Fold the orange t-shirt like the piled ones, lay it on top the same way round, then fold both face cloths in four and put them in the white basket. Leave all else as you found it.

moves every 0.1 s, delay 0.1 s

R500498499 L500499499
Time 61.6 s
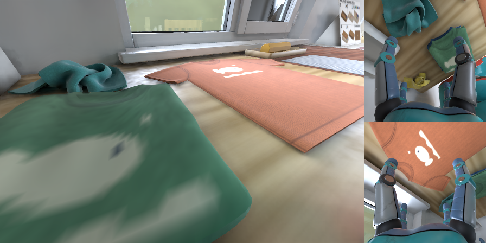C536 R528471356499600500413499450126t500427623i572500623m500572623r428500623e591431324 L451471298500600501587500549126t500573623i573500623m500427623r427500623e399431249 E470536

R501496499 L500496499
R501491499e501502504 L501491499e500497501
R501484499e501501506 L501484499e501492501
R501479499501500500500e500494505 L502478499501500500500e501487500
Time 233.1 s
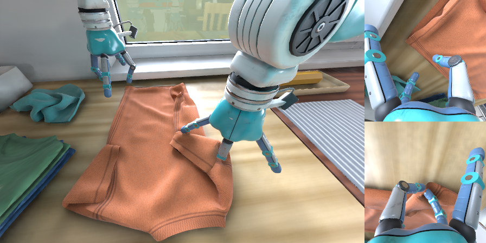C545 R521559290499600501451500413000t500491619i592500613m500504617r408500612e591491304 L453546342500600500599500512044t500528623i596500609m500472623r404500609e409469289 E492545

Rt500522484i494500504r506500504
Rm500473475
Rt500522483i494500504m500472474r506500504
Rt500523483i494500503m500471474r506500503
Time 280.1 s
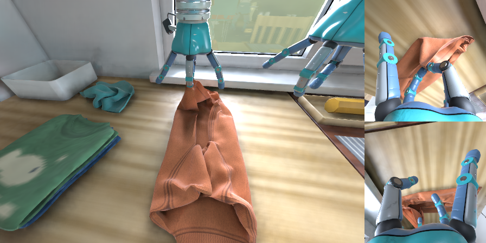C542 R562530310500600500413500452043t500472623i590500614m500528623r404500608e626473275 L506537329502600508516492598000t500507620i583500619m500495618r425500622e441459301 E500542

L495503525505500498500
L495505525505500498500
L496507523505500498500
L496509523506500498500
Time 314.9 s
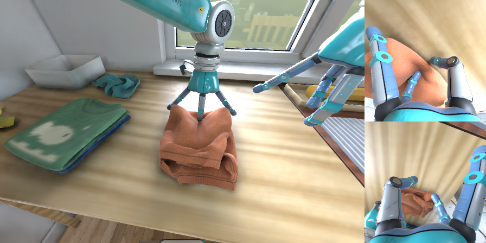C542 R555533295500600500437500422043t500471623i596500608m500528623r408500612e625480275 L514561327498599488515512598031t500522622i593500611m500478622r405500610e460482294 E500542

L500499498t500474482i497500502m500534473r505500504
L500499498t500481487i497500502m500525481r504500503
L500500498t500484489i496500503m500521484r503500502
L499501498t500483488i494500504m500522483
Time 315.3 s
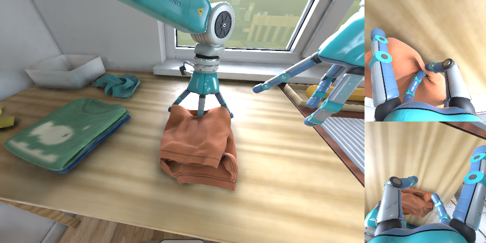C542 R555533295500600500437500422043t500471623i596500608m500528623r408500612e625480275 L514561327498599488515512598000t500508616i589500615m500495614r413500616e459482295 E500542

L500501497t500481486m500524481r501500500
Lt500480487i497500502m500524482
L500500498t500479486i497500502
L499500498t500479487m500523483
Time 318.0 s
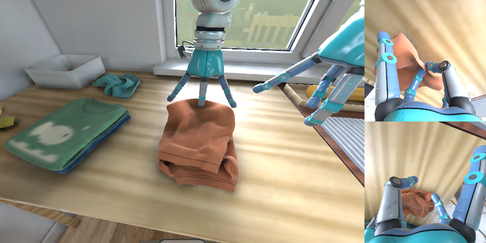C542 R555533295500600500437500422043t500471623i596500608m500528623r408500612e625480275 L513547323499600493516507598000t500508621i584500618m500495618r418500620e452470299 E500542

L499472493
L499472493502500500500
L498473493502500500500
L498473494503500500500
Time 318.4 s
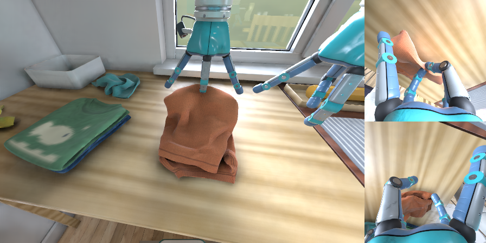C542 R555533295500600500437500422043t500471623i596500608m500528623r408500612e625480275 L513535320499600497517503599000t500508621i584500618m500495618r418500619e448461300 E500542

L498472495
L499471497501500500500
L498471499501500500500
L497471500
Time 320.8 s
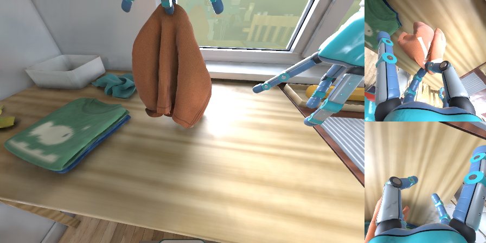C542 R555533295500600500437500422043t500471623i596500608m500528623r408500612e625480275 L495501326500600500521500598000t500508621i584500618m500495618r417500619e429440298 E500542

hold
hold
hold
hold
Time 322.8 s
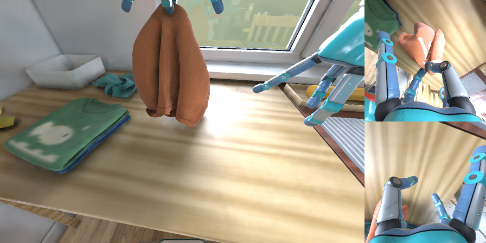C542 R555533295500600500437500422043t500471623i596500608m500528623r408500612e625480275 L496501326500600500521500598000t500508621i584500618m500495618r417500619e429440298 E500542

hold
hold
hold
hold
B502500498
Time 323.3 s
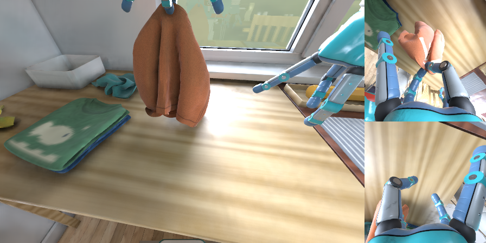C542 R555533295500600500437500422043t500471623i596500608m500528623r408500612e625480275 L495501326500600500521500598000t500508621i584500618m500495618r417500619e429440298 E500542

B509500486
B519499468
B527499454
R501500500500501500500 L502500501 B528498453
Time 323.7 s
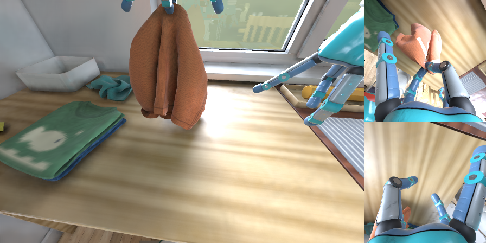C542 R555533295500600500437500422043t500471623i596500608m500528623r408500612e625480276 L495501326500600500521500598000t500508621i584500618m500495618r417500619e430440298 E500542

B524497464
R500498498 B514495488
L499497499
hold
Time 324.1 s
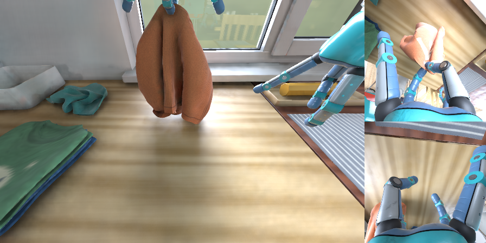C542 R555534295500600500436500423043t500471623i596500608m500528623r408500612e625480274 L496501326500600500521500598000t500508621i584500618m500495618r417500619e429440297 E500542

L500497497
hold
R499499501
R499498499
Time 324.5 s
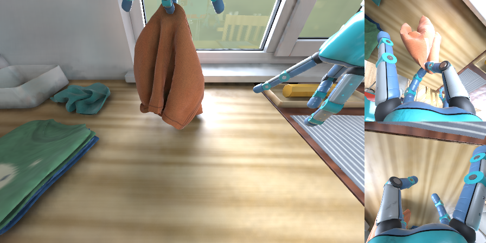C542 R555533295500600500436500423043t500471623i596500608m500528623r408500612e625480275 L496501326500600500521500598000t500508621i584500618m500495618r417500619e429440298 E500542

hold
hold
hold
B500500500
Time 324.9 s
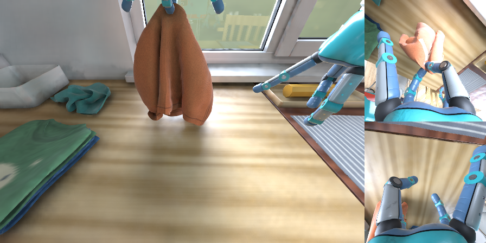C542 R555533295500600500436500423043t500471623i596500608m500528623r408500612e625480275 L496501326500600500521500598000t500508621i584500618m500495618r417500619e429440298 E500542

hold
hold
hold
hold
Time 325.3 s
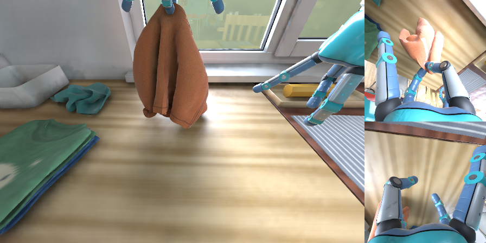C542 R555533295500600500436500423043t500471623i596500608m500528623r408500612e625480275 L496501326500600500521500598000t500508621i584500618m500495618r417500619e429440298 E500542

hold
L502503500500498500500
L504508501500496500500
L506514501500495500500
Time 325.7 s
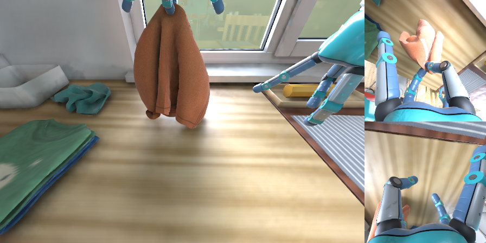C542 R555533295500600500436500423043t500471623i596500608m500528623r408500612e625480275 L496502326500600500520500598000t500508621i584500618m500495618r417500619e430441298 E500542

L507517501500493500500
L508520501500491500500
L508520500501490500500
L506518496501492500500
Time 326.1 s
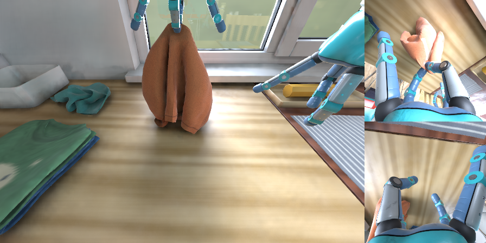C542 R555533295500600500436500423043t500471623i596500608m500528623r408500612e625480275 L499509327500600500510500600000t500508621i584500618m500495618r417500619e433445299 E500542

L503515492502495500500
L502513484503498500500
L501511476504499500500
L501510472504500500500
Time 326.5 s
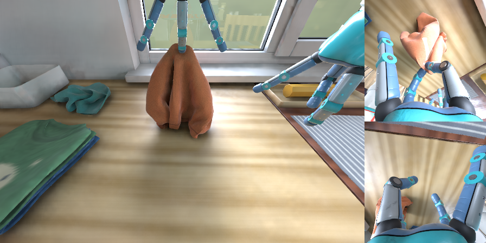C542 R555533295500600500436500423043t500471623i596500608m500528623r408500612e625480275 L501517324500600502501498600000t500508621i584500618m500495618r417500619e434447300 E500542

L501511472504500500500
L500513475504500500500
L500513477504500500500
L500514477504500500500
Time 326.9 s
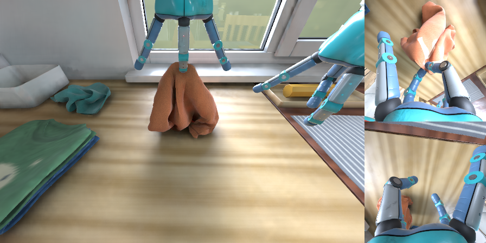C542 R555533295500600500436500423043t500471623i596500608m500528623r408500612e625480275 L501523313500600509501491600000t500508621i584500618m500495618r417500619e434445299 E500542

L500515478503500500500
L500516479503500500500
L500517480504500500500
L500517482504500500500
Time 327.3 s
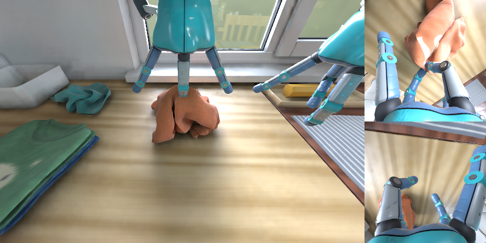C542 R555533295500600500436500423043t500471623i596500608m500528623r408500612e625480275 L501530304500599514501486599000t500508621i584500618m500495618r417500619e436446299 E500542

L500518483503500500500
L500520483503500500500
L499521484504501500500e514509500
L500521486504500500500e514510500
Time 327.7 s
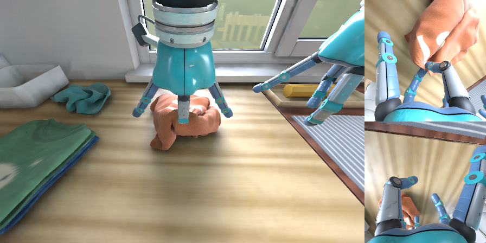C542 R555533295500600500436500423043t500471623i596500608m500528623r408500612e625480275 L501539297500598519501481598000t500508621i584500618m500495618r417500619e440449300 E500542

L500521487503500500500e514514500
L499520489502500500500
L500516491502500500500
L500513493502500500500
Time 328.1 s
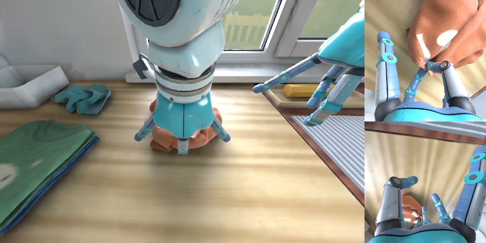C542 R555533295500600500436500423043t500471623i596500608m500528623r408500612e625481275 L501549292500597524501476597000t500508621i584500618m500495618r417500619e445455300 E500542

L500509495
L500504497501500500500
L500500499
hold
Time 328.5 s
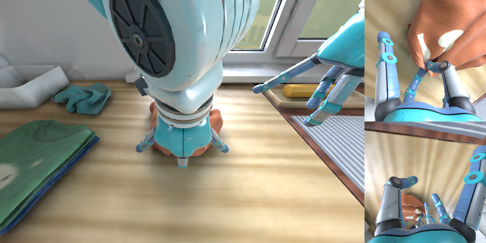C542 R555534295500600500436500423043t500471623i596500608m500528623r408500612e625481275 L501553290500597526501474597000t500508621i584500618m500495618r417500619e448459300 E500542

hold
hold
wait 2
L500503499
L500506499
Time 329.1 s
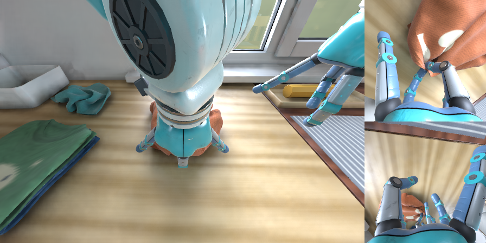C542 R555534295500600500436500423043t500471623i596500608m500528623r408500612e625481275 L501553290500597526501474597000t500508621i584500618m500495618r417500619e448459300 E500542

L500507498
L500505498m500529472r497500498
Lt500482486i504500497m500522483r496500498
Lt500497497i507500495m500503498r491500493
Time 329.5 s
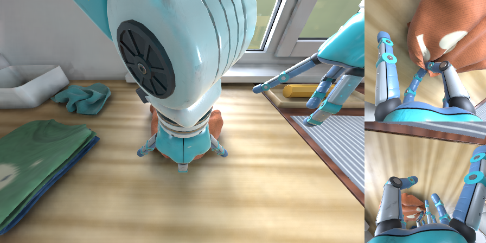C542 R555534295500600500436500423043t500471623i596500608m500528623r408500612e625481275 L501556290500597526501474597000t500508621i584500618m500495618r417500619e448461300 E500542

L500499499t500509502i512500491m500488505r493500495
Lt500510502m500485505r490500492
Lt500511502m500483505r493500494
Lt500505501m500492502
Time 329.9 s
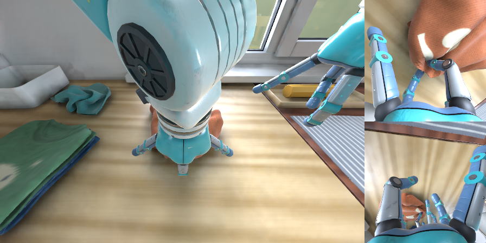C542 R555534295500600500436500423043t500471623i596500608m500528623r408500612e625481275 L501557289500597526501474597018t500517623i593500611m500485622r407500611e448461300 E500542

Lt500501500i503500497m500498500r497500497
Lt500504500m500496500
L500496500
L500492500i503500497
L500485499t500503500m500496500
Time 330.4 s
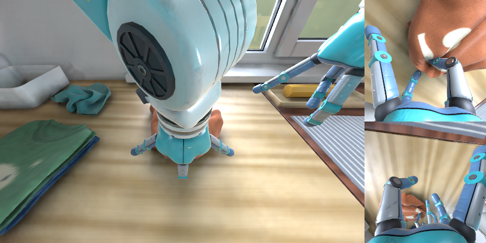C542 R555534295500600500436500423043t500471623i596500608m500528623r408500612e625481275 L501556289500597526501474597032t500523623i594500611m500478623r407500611e448461300 E500542

L500480499e497484499
L500485500m500498500e499488499
Le501495499
hold
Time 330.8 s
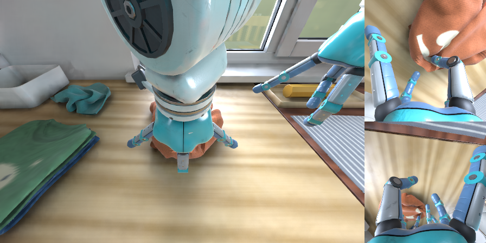C542 R555534295500600500436500423043t500471623i596500608m500528623r408500612e625481275 L501550289500597526501474597038t500525623i594500610m500474623r407500611e447456300 E500542

hold
R499498504500498500500 L497493502499500500500
R497499508500495500500t500501500 L494488505498500500500
R495499514500493500500 L491482509497500499500
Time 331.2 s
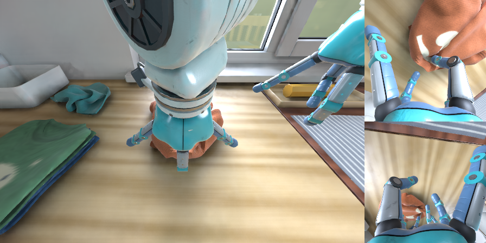C542 R555533296500600500437500422043t500471623i596500608m500528623r408500612e624480276 L500549290500597525501475597038t500526623i594500610m500474623r407500611e447455300 E500542

R494499518500491500500m500498500r495500496 L488478512496500500500t500501500m500499500
R493499521500488500500m500499500r497500497 L485475516495500500500
R491499523501487500500t500501500m500498500r496500496 L483476518495500500500
R490499525501487500500m500499500 L481482520495500500500
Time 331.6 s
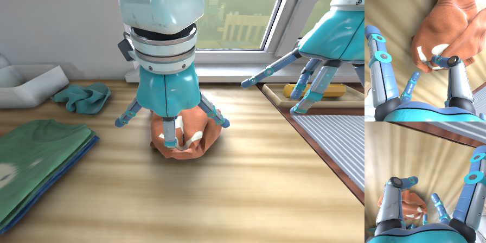C542 R552533303500600500449500414041t500472623i596500608m500527623r407500611e621481279 L495540295500598520501480598039t500526623i594500610m500474623r407500611e437448300 E500542

R490499524500487500500 L480490521495500500500
R491499523500489500500r497500497 L480496522495500500500
R491500522501490500500 L479498523496500500500
R490500522501491500500 L479498525497500500500
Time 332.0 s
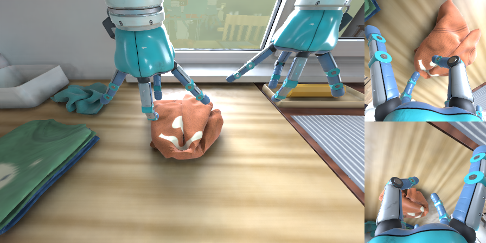C542 R548533314500600499466500406040t500473623i596500608m500527623r407500612e614481284 L487536304501599512501488599040t500526623i594500610m500473623r407500611e424446299 E500542

R489500522500491500500r495500495 L479499525497500500500
R489500521500491500500 L478499526497500501500
R490500521501490500500 L477499527497500501500
R490501520501490500500r497500497 L477499528497500500500
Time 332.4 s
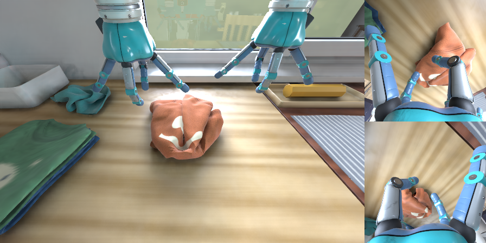C542 R544534324500600499479499402040t500473623i596500608m500527623r407500611e607481289 L478535316500600507501493600040t500526623i594500610m500473623r407500611e415448298 E500542

R489501519500491500500r497500497 L478499528497500500500
R490500516500492501500 L480499526497500500500
R491500514501493501500 L482498523498500500500e494504499
R493500510501495500500 L486498518498500500500e498503500
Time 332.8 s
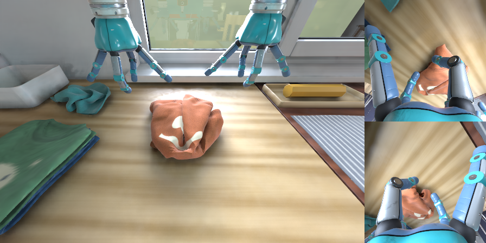C542 R540535332500600499493499400040t500473623i596500608m500527623r407500612e600481292 L468535328500600502501498600040t500526623i594500610m500473623r407500611e410451298 E500542

R495499507501496500500 L490498513
R498499503 L494499506
hold
R500499499
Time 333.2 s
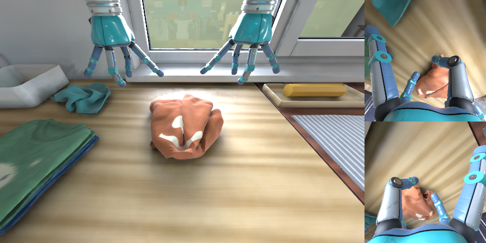C542 R537535336500600500499500400040t500473623i596500608m500527623r407500612e597481294 L464535334500600500501500600040t500526623i594500610m500473623r407500611e408452298 E500542

hold
L501499500
R498500500499502500500 L503500501499500500500
R495502501498504500500 L506502502498501500500
